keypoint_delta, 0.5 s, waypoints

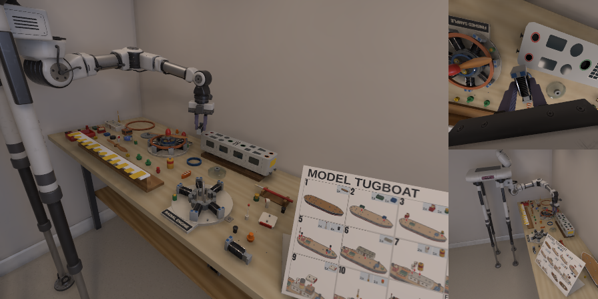R -85 341 980, 0 100 -1, 99 0 -13, 27. Base. Camera 501, 3 41 91, 100 -8 0

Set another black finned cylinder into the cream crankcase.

R527500383523500524476500477 B500500500
